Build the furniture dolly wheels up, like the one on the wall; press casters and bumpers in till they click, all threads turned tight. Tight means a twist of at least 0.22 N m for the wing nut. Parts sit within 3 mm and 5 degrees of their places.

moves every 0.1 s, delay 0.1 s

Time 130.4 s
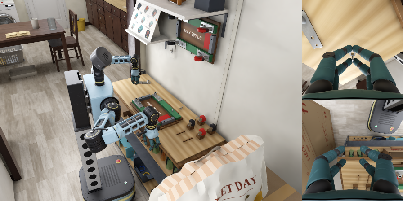C534 R500742490500600500450500586033t519475631i519525631m481525631r481475631e432703458 L469759695500600500477500403000t519507631i519492631m481493631r481507631e394713703

L559492442
L560492442
L560494442499501499500
L560495442499501499500
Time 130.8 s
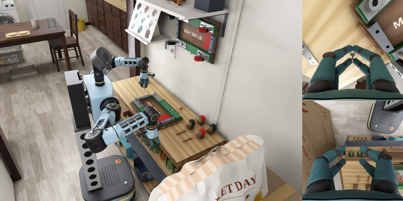C534 R500742490501600500450500586033t519475631i519525631m481525631r481475631e432704457 L489757676500600500476500403000t519507631i519492631m481493631r481507631e418714701

L559499443
L557501445500502499500
L544504457
L529506471
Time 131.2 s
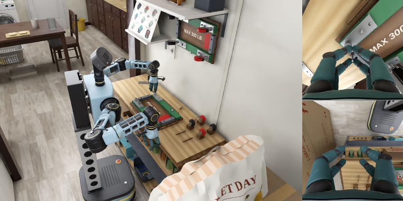C534 R500742490501600500450500586033t519475631i519525631m481525631r481475631e432704458 L508756657499600500475500403000t519507631i519492631m481493631r481507631e441714690

L514506486
L506505495
Lt500494497i500511495m500508496r500492496
L500502501
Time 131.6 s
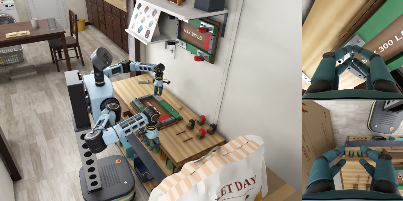C534 R500742490500600500450500586033t519475631i519525631m481525631r481475631e432704458 L516757650500600500473500404000t519507631i519492631m481493631r481507631e448714684

hold
hold
hold
hold
